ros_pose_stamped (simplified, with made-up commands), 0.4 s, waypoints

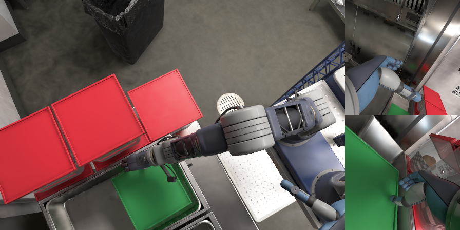R 760 -265 151, 24 -7 -97, 93 -29 24, 36, tips 16 17 104, 18 65 105, 3 65 105, -9 63 102. L 539 -13 714, 66 -71 -24, -74 -66 -7, 81, tips 13 10 103, 18 -89 104, 3 -89 105, -11 -90 102. Camera 678 -129 1234, -12 -22 -97, -88 47 0
right_pose: {position: {x: 0.7598, y: -0.2649, z: 0.1510}, orientation: {x: 0.798, y: 0.590, z: 0.075, w: 0.098}}
right_gripper: {position: 0.0360}
right_thumb: {thumb_x: 0.0157, thumb_y: 0.0167, thumb_z: 0.1042}
right_index: {index_x: 0.0178, index_y: 0.0652, index_z: 0.1051}
right_middle: {middle_x: 0.0033, middle_y: 0.0655, middle_z: 0.1053}
right_ring: {ring_x: -0.0086, ring_y: 0.0633, ring_z: 0.1018}
left_pose: {position: {x: 0.5393, y: -0.0126, z: 0.7138}, orientation: {x: 0.710, y: -0.342, z: 0.572, w: 0.226}}
left_gripper: {position: 0.0806}
left_thumb: {thumb_x: 0.0126, thumb_y: 0.0103, thumb_z: 0.1033}
left_index: {index_x: 0.0178, index_y: -0.0890, index_z: 0.1043}
left_middle: {middle_x: 0.0034, middle_y: -0.0895, middle_z: 0.1053}
left_ring: {ring_x: -0.0106, ring_y: -0.0901, ring_z: 0.1021}

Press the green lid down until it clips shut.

right_pose: {position: {x: 0.7573, y: -0.2707, z: 0.1644}, orientation: {x: 0.800, y: 0.587, z: 0.072, w: 0.098}}
right_gripper: {position: 0.0454}
right_thumb: {thumb_x: 0.0112, thumb_y: 0.0094, thumb_z: 0.1044}
right_index: {index_x: 0.0177, index_y: 0.0654, index_z: 0.1051}
right_middle: {middle_x: 0.0033, middle_y: 0.0654, middle_z: 0.1053}
right_ring: {ring_x: -0.0102, ring_y: 0.0677, ring_z: 0.1018}
left_pose: {position: {x: 0.5391, y: -0.0138, z: 0.7139}, orientation: {x: 0.710, y: -0.342, z: 0.573, w: 0.226}}
